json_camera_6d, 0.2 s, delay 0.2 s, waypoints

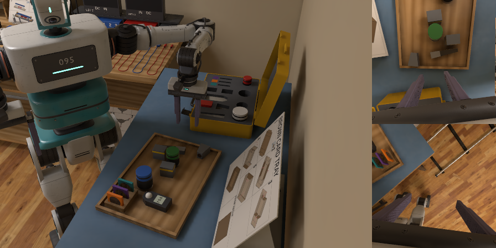R -489 96 1061, 0 80 60, -88 29 -38, 128. L 6 -11 1376, 0 80 60, -97 -14 19, 58. Base. Camera 934, 0 -80 -60
{"right": {"position": [-0.489, 0.096, 1.061], "rotation": [0.479, 0.528, -0.702, -0.878, 0.287, -0.384], "gripper": 0.128}, "left": {"position": [0.006, -0.011, 1.376], "rotation": [-0.236, 0.588, -0.774, -0.972, -0.144, 0.187], "gripper": 0.058}, "base": [0.000, 0.000, 0.000]}

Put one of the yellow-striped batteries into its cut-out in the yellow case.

{"right": {"position": [-0.490, 0.097, 1.061], "rotation": [0.479, 0.528, -0.701, -0.878, 0.288, -0.383], "gripper": 0.128}, "left": {"position": [-0.034, 0.049, 1.296], "rotation": [-0.238, 0.582, -0.778, -0.971, -0.145, 0.188], "gripper": 0.059}, "base": [0.000, 0.000, 0.000]}
